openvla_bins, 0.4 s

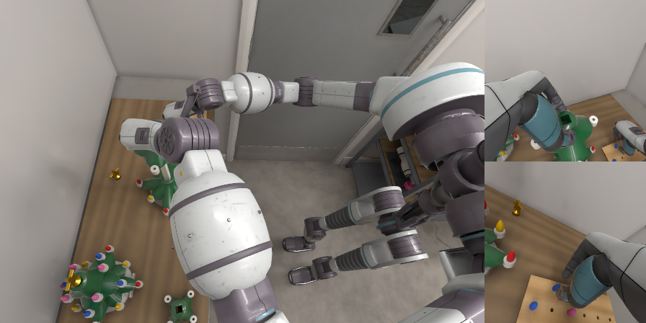R -246 -125 1065, -10 45 89, -97 -24 1, 8, tips 22 38 153, 23 78 155, 9 54 93. L -226 -63 695, -8 1 100, 100 5 8, 22, tips 21 -29 153, 22 -87 155, 9 -55 79. Base. Camera 995, 10 -45 -88

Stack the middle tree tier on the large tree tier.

128 128 128 128 128 128 16 128 128 128 128 128 128 128 128 128 120 148 169 127 131 135 15 128 128 128 128 128 128 128 128 128 128 128 128
